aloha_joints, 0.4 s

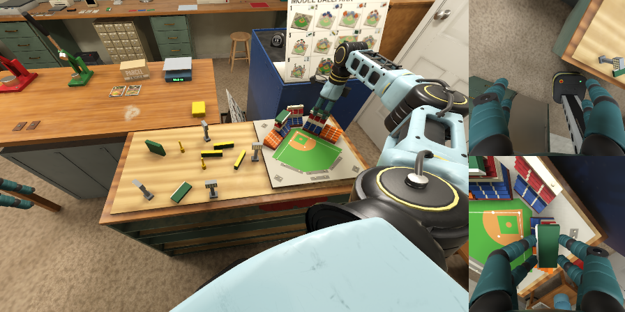R joints 70 79 -70 56 87 -87 44, 415 -650 120, 0 0 -100, 37 -93 0, 29, tips 19 -21 131, 19 24 131, -19 23 131, -19 -22 131. L joints 72 58 -50 101 -95 115 -51, 466 306 248, 0 0 -100, 0 -100 0, 112, tips 19 66 131, 19 -66 131, -19 -66 131, -19 66 131. Torso joints 687. Base. Head -32 53. Camera 116 -41 579, 51 -32 -80, -53 -85 0
[1.250, 1.012, -0.873, 1.766, -1.665, 2.015, -0.898, 1.00, 0.019, 0.066, 0.131, 0.019, -0.066, 0.131, -0.019, -0.066, 0.131, -0.019, 0.066, 0.131, 1.214, 1.379, -1.226, 0.969, 1.519, -1.524, 0.775, 0.26, 0.019, -0.021, 0.131, 0.019, 0.024, 0.131, -0.019, 0.023, 0.131, -0.019, -0.022, 0.131, 0.687, 0.000, 0.000, 0.000, -0.560, 0.918]

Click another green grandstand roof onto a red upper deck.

[1.253, 1.006, -0.875, 1.761, -1.668, 2.017, -0.897, 1.00, 0.019, 0.066, 0.131, 0.019, -0.066, 0.131, -0.019, -0.066, 0.131, -0.019, 0.066, 0.131, 1.198, 1.356, -1.232, 0.933, 1.525, -1.510, 0.760, 0.11, 0.019, 0.002, 0.120, 0.019, -0.013, 0.112, -0.019, -0.014, 0.111, -0.019, 0.014, 0.112, 0.687, 0.000, 0.000, 0.000, -0.558, 0.919]
